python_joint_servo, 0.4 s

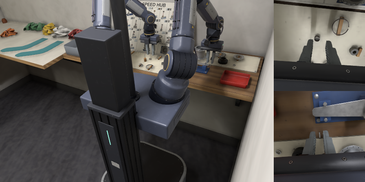R joints -35 48 -52 101 23 44 158, 474 -227 883, 0 0 -100, 0 100 0, 15. L joints -3 35 12 110 -37 47 42, 426 134 894, 0 -1 -100, 1 -100 1, 27. Torso joints 518. Base. Camera -661 -476 1501, 67 46 -58, 51 -86 -9
right.servo_j([-0.603, 0.844, -0.912, 1.764, 0.407, 0.776, 2.753])
right.gripper.move(0.015)
left.servo_j([-0.056, 0.615, 0.202, 1.918, -0.643, 0.813, 0.728])
left.gripper.move(0.027)
torso.move(0.518)
base.move(0.000, 0.000, 0.000)

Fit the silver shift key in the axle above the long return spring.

right.servo_j([-0.603, 0.843, -0.911, 1.765, 0.406, 0.776, 2.751])
left.servo_j([-0.045, 0.613, 0.193, 1.931, -0.657, 0.792, 0.719])
